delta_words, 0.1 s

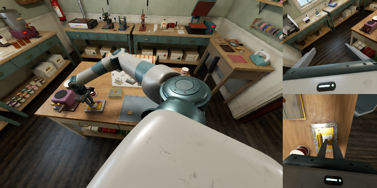R -422 686 438, 0 100 0, -19 0 -98, 22. L -565 213 -327, -71 58 38, 56 16 81, 128. Base. Head -59 51. Camera 769, 0 78 63, 100 0 0

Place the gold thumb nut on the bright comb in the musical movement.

R right 1 down 1 close 10 L right 0 B500500500 E501500
